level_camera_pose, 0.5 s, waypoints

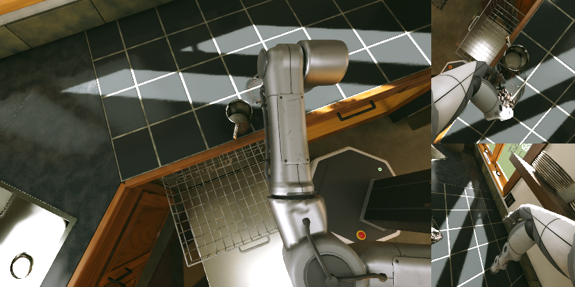R 203 298 539, 0 100 0, -91 0 42, 104, tips 9 -10 133, 25 112 135, 7 113 135, -11 113 131. L 113 570 334, -12 64 76, 6 -76 65, 67, tips 12 -11 134, 26 -92 135, 7 -96 135, -11 -92 132. Camera 1618, -6 96 28, 100 6 0
R551574385500600500409500542104t500500500i500500500m500500500r500500500 L528642333488564576506424565067t500500500i500500500m500500500r500500500

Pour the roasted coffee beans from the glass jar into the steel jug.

L527642334496557582497418557052t503462492i498522497m500515499r500505500
